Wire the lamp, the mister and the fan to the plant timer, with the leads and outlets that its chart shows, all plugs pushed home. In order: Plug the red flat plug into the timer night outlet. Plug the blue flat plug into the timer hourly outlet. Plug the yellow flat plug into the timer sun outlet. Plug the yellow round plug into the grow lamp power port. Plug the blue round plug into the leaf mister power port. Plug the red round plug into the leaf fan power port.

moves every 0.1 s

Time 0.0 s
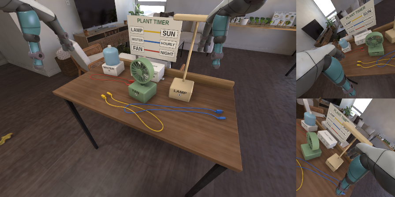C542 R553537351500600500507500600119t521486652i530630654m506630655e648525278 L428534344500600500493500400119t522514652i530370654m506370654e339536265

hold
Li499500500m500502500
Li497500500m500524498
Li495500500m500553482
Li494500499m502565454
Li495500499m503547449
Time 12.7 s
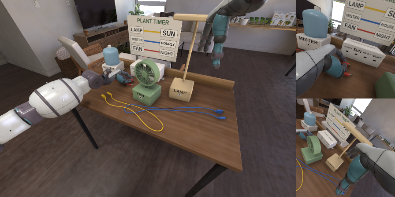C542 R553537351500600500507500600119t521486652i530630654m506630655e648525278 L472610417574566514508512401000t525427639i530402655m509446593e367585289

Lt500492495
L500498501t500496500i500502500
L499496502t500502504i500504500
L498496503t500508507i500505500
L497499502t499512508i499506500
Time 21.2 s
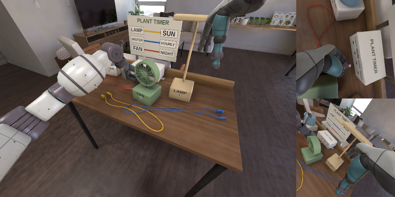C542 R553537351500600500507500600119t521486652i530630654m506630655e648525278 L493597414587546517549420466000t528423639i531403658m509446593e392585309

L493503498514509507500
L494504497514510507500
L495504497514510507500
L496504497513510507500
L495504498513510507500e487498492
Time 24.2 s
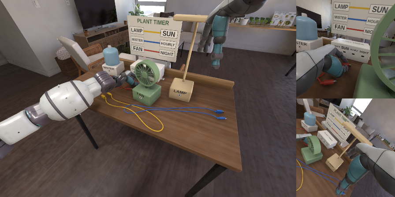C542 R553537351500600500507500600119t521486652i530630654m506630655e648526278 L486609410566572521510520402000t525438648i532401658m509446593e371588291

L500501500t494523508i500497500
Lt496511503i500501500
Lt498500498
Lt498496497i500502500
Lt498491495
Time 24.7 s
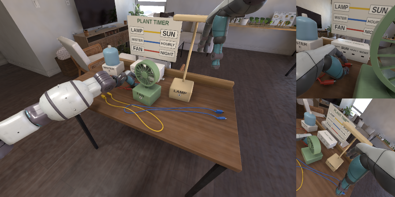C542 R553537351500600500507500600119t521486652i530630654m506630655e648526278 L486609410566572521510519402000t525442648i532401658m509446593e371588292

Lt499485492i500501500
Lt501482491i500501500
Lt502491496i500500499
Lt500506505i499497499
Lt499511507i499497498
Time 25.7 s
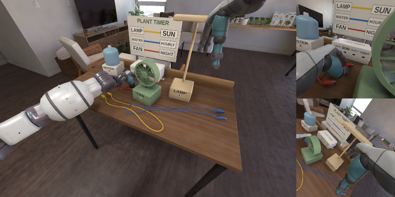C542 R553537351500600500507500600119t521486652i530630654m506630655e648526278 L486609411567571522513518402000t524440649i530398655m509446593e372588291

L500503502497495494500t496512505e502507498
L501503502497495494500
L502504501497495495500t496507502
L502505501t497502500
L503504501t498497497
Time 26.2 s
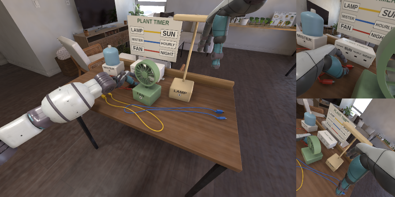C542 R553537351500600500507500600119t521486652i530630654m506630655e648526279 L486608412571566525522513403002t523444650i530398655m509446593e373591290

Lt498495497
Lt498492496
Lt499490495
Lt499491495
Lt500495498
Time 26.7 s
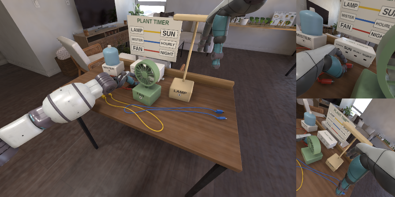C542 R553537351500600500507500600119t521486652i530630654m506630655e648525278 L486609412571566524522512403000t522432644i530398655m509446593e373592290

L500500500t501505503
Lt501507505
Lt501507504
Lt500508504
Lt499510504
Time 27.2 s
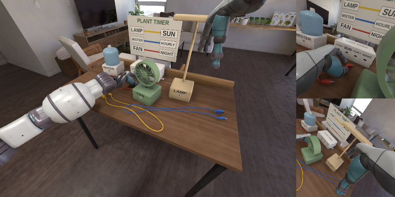C542 R553537351500600500507500600119t521486652i530630654m506630655e648525278 L486609412571566524522513403000t524439648i530398655m509446593e373592290

L502501498t498511504
L504502497t497510503
L506504498500499500500t496507502
L508506500500498500500t496503500
L509507501499498500500t497498499
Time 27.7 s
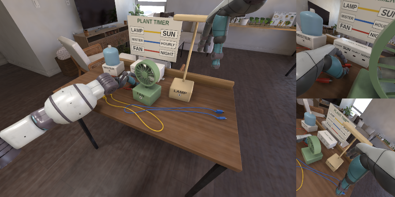C541 R553537351500600500507500600119t521486652i530630654m506630655e648526279 L489609411571566526523513404000t524443649i530398655m509446593e374593291

L508508501t497495497
Lt497493496
Lt497493497
Lt496495498
Lt495500501
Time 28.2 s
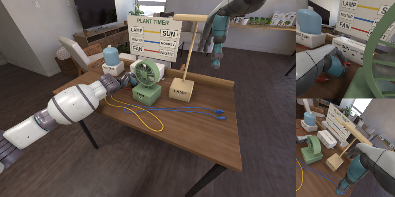C542 R553537351500600500507500600119t521486652i530630654m506630655e648525278 L490610411571566526524512404000t524432645i530398655m509446593e376595291

L500503501t494506504i500514500
Lt492512506i501508502
Lt491519507i502508501
Lt490524507i502508501
Lt489528507i502508501
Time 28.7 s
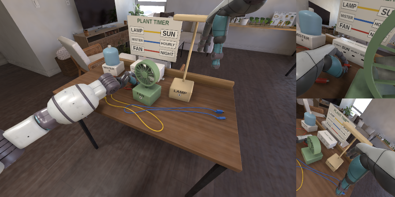C542 R553537351500600500507500600119t521486652i530630654m506630655e648526279 L490609412571566527524513404000t522439648i532410657m509446593e376595291

Lt489528507i501508501
Lt490524505i500508500
Lt490519504i498511499
Lt490513503i497513498
L502510499499500501500t491506502i497514497
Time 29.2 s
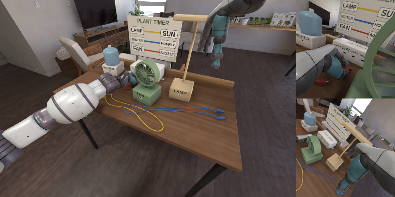C541 R553537351500600500507500600119t521486652i530630654m506630655e648526279 L490608412571565527524513404000t522446650i531420658m509446593e376594292

Lt492500501i497517495
Lt493494499i498517495
Lt494490497
L501509500t495486495
L499503501t496484493
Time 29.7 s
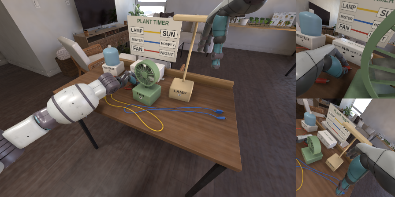C541 R553537351500600500507500600119t521486652i530630654m506630655e648526279 L490608412571566527524513404000t520442650i529418658m509446593e376595292

L497495502t497482491
L495486504t499481490e495488504
L495481503t504484491
Lt509486492
L499496500t512486492
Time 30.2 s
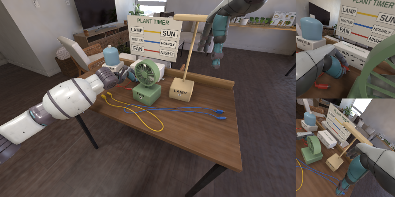C542 R553537351500600500507500600119t521486652i530630654m506630655e648525279 L488602412570566526524513404000t514439647i529419657m509446593e374590293

Lt515485492
hold
L500500500
hold
hold
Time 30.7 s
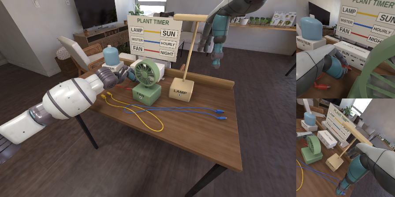C542 R553537351500600500507500600119t521486652i530630654m506630655e648525278 L488602412570566526524513404000t521440648i529418658m509446593e374590293

L500498500494496497500
L500497500489492494500
L501496501487491493500
L501496501486491493500
L501496501486491493500
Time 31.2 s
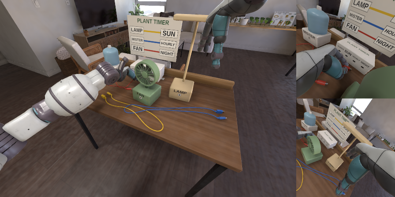C542 R553537351500600500507500600119t521486652i530630654m506630655e648525278 L488600412574563523537490408000t521440648i529418658m509446593e377591295

L500496501486491493500e508496509
L501497502486491493500e509496510
L501497502486490493500
L501498501486490493500
L501497502486491493500
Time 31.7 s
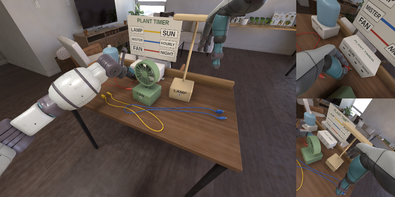C542 R553537351500600500507500600119t521486652i530630654m506630655e648525278 L489598413579558521549462421000t521440648i529418658m509446593e382590299

L502497502486491493500
L502498502486491494500
L502498502486491494500
L502498501485491493500e510495509
L502499501485491493500
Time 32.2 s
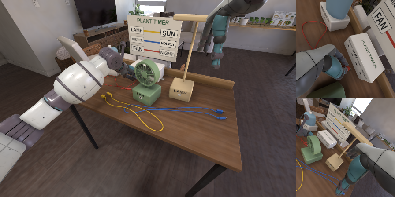C542 R553537351500600500507500600119t521486652i530630654m506630655e648525278 L490597414583553520553437443000t521440648i529418658m509446593e388590304

L502498501486491493500
L502499501486491493500
L502499502486491493500
L503500502486491493500
L503499501486491493500
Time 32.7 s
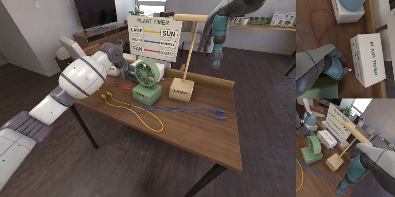C542 R553537351500600500507500600119t521486652i530630654m506630655e648525278 L491596415586546522551419470000t521440648i529418658m509446593e394589307

L503500501486491493500
L503500500486491493500
L502500500486491493500
L503500500486491493500
L503501501486491493500
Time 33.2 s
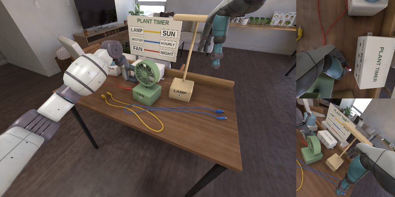C542 R553537351500600500507500600119t521486652i530630654m506630655e648525278 L493596415588540525542409500000t521440648i529418658m509446593e400590310

L503501501486491493500e509499505
L504501499486491493500
L504501499486491493500
L504501499486491493500
L504502499486491493500
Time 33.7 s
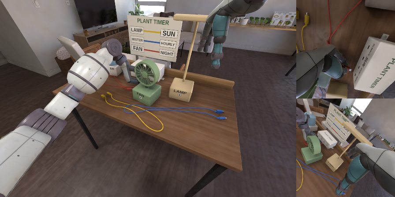C542 R553537351500600500507500600119t521486652i530630654m506630655e648525278 L495596415588536530527408530000t521440648i529418658m509446593e405591312

L505503498486491493500
L505504498487492493500
L503502499492495496500
hold
L500499500
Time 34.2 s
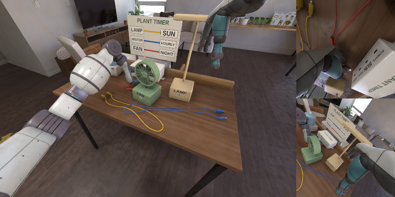C542 R553537351500600500507500600119t521486652i530630654m506630655e648525278 L496597415588534534517412545000t521440648i529418658m509446593e408593312

hold
L501500500
L505500503500499502500
L509500506500498504500
L513500505500497505500
L514500502500497504500
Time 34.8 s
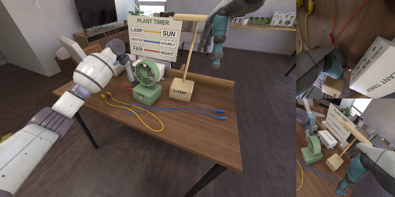C542 R553537351500600500507500600119t521486652i530630654m506630655e648525278 L499598416585538536520413545000t521440648i529418658m509446593e411591314

L515500500500498503500
L514501500
L511501502
L509501502t505499502
L506501501t506498502
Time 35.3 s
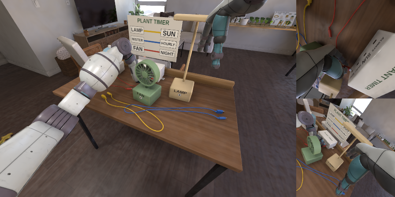C542 R553537351500600500507500600119t521486652i530630654m506630655e648525278 L505598417584540537521414546000t521442649i529418658m509446593e416590316

Lt508494500
Lt509489497
Lt509482494
Lt506482494
hold
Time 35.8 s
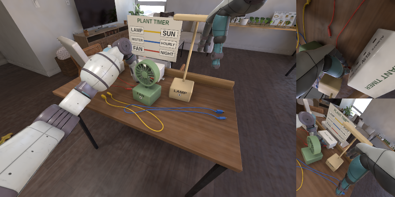C542 R553537351500600500507500600119t521486652i530630654m506630655e648525278 L506598417584540537522414546000t527447653i529421657m509446593e416590317

hold
hold
hold
hold
hold
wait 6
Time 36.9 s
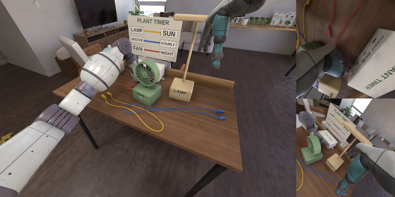C542 R553537351500600500507500600119t521486652i530630654m506630655e648525278 L506598417584540537522414546000t527446653i528421657m509446593e416590317

hold
hold
hold
hold
hold
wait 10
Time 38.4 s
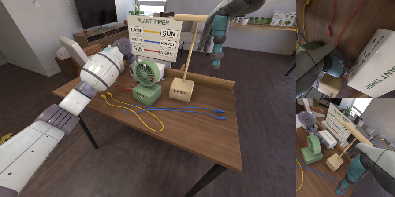C542 R553537351500600500507500600119t521486652i530630654m506630655e648525278 L506598417584540537522414546000t528445653i528421657m509446593e416590317

hold
hold
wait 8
Lt502489496
Lt500487492
hold
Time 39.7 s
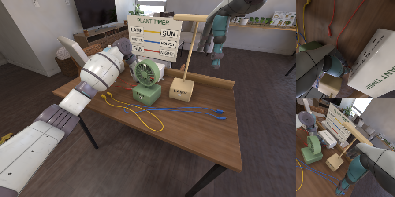C542 R553537351500600500507500600119t521486652i530630654m506630655e648525278 L506598417584540537522414546000t527445652i528421657m509446593e416590317

hold
Lt502487494
hold
Lt503487494
hold
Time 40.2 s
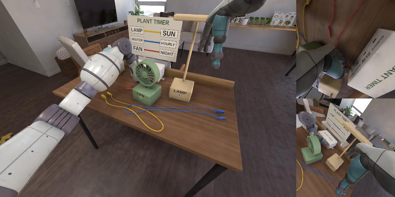C542 R553537351500600500507500600119t521486652i530630654m506630655e648525278 L506598417584540537522414546000t526446651i528421657m509446593e416590317

hold
hold
L501501498506501501500
L501501496512503501500
L500503495514504502500e483510489
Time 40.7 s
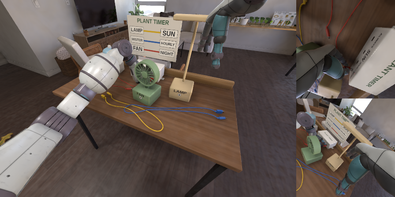C542 R553537351500600500507500600119t521486652i530630654m506630655e648525278 L506598417585537538524410536000t526446651i528421657m509446593e414592315

L500503496514504501500e483509489
L500503497512503501500
L500502498509502500500
L500501500
hold
